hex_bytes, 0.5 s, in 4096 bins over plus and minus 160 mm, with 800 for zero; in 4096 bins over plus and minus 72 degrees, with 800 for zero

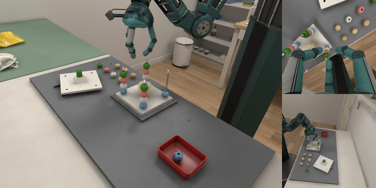R 0 264 659, 1 100 0, 45 0 89, 39, tips 0 -27 152, 25 14 153, -24 14 152. Base. Camera 429, 3 56 83, 100 -5 0

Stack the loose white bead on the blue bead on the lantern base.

CDF90FACA80A7FA9A0BD8800800800800800800800800800800800800
